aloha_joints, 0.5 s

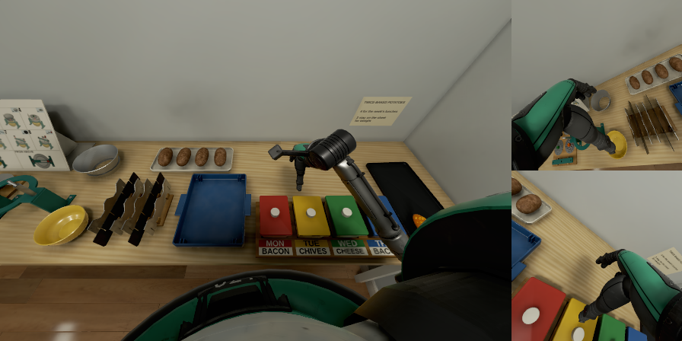R joints -1 28 -12 138 7 -98 38, 381 -212 193, 0 0 -100, 98 -22 0, 96, tips 15 -10 124, 23 104 125, 6 103 126, -10 40 66, -22 39 60. L joints 64 73 -23 103 76 -98 20, 445 400 484, -1 0 -100, -100 0 1, 96, tips 15 12 123, 21 -106 124, 4 -106 125, -13 -107 122, -28 -104 102. Torso joints 404. Base. Head -12 50. Camera 80 -16 609, 62 -13 -77, -21 -98 0
[1.112, 1.270, -0.396, 1.802, 1.330, -1.717, 0.342, 1.00, 0.015, 0.012, 0.123, 0.021, -0.106, 0.124, 0.004, -0.106, 0.125, -0.013, -0.107, 0.122, -0.028, -0.104, 0.102, -0.009, 0.497, -0.213, 2.410, 0.127, -1.703, 0.666, 1.00, 0.015, -0.010, 0.124, 0.023, 0.104, 0.125, 0.006, 0.103, 0.126, -0.010, 0.040, 0.066, -0.022, 0.039, 0.060, 0.404, 0.000, 0.000, 0.000, -0.209, 0.874]

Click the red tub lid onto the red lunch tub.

done
